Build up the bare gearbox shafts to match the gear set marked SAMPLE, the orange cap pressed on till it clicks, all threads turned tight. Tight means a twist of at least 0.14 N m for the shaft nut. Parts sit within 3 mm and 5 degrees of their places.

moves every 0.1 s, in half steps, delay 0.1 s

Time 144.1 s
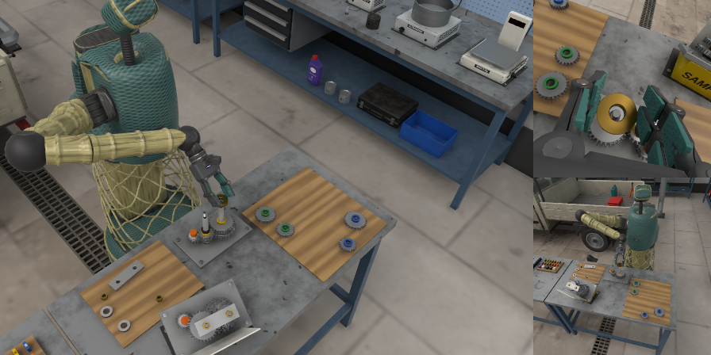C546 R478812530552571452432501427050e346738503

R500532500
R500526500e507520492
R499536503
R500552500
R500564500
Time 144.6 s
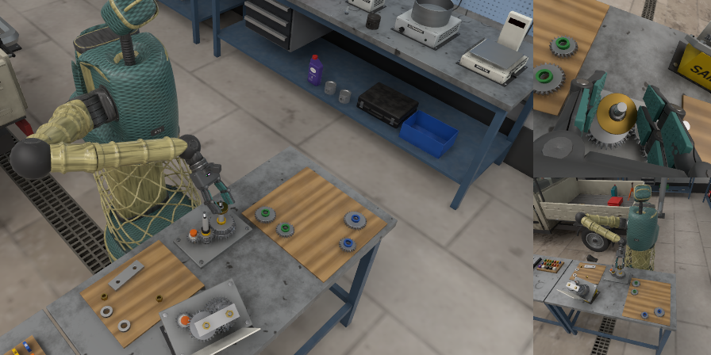C546 R478822530552571452432501427050e348743501

R498566501
R499552503e516532489
R499534503
R498514501
R498504501
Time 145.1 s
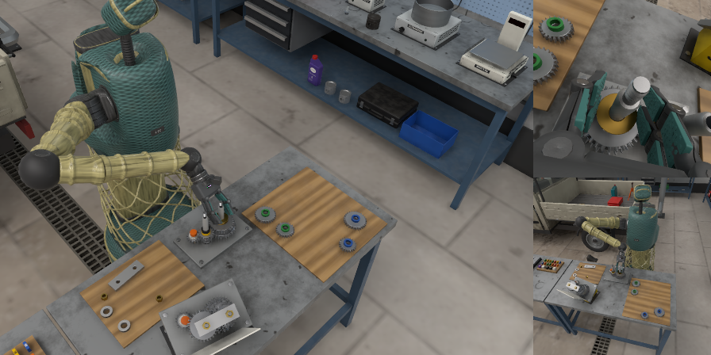C546 R478835530552571452432501427050e353751498

hold
hold
R500500500
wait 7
R500500500500500500512
hold
hold
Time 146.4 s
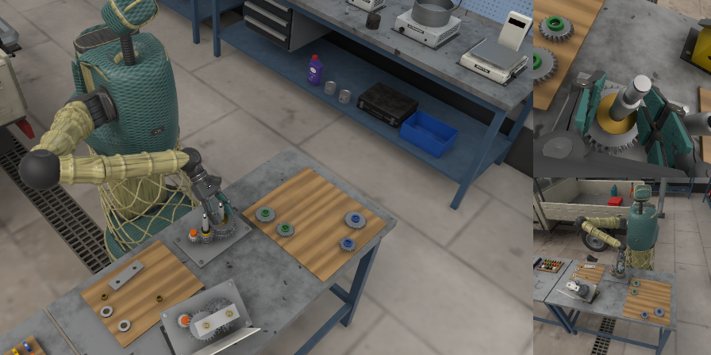C546 R478835530552571452432501427050e353751498

hold
R501496502
R501482502
R501462502
R499434503
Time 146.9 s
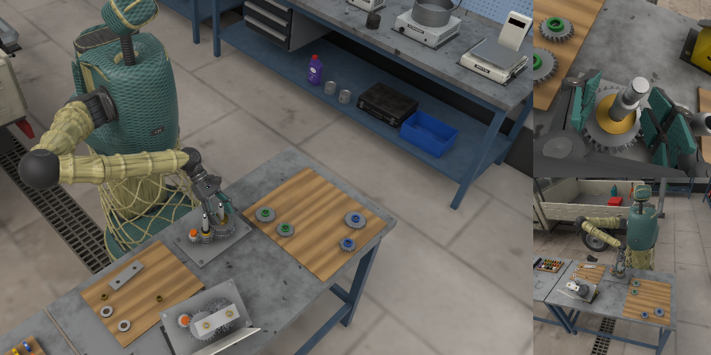C546 R478834530552571452432501427062e352750498

R501410502500500500488e474454519
R507396501e475450521
R521400500501498502500e489452522
R554430502500496500500e526466518
R583472504500492500500e560486512
